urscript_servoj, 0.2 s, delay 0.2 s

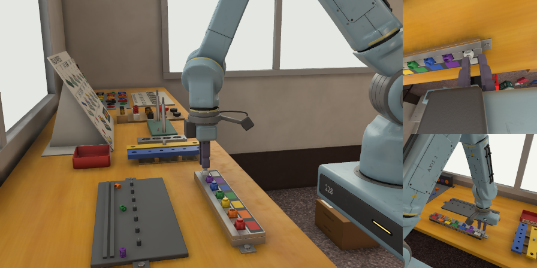R joints 17 32 -1 126 -6 26 -24, 444 -121 49, -1 0 -100, 0 -100 0, 15. Torso joints 450. Base. Camera 626 693 321, -20 -95 -24, -98 21 -1
servoj([0.2945, 0.5543, -0.0110, 2.1997, -0.1101, 0.4545, -0.4189])
rq_move(202)
set_torso([0.450])
set_base([0.000, 0.000, 0.0000])

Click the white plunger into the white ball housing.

servoj([0.2969, 0.5794, -0.0096, 2.2018, -0.1013, 0.4182, -0.4107])
set_base([0.000, 0.000, 0.0001])
